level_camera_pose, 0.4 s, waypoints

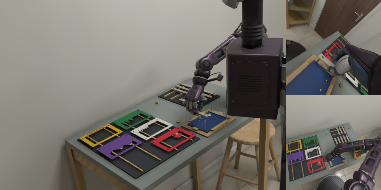R 152 745 1381, 4 100 -4, -65 0 -76, 12, tips 12 25 104, 17 50 106, 4 50 105, -11 48 102, -23 47 92. Base. Camera 834, -5 42 91, 99 11 0
R538686595504600496435500424012t500500500i500500500m500500500r500500500l500500500 B500500500

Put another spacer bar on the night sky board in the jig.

R538689595503600495433498426000t499512496i499493498m499498499r500498499
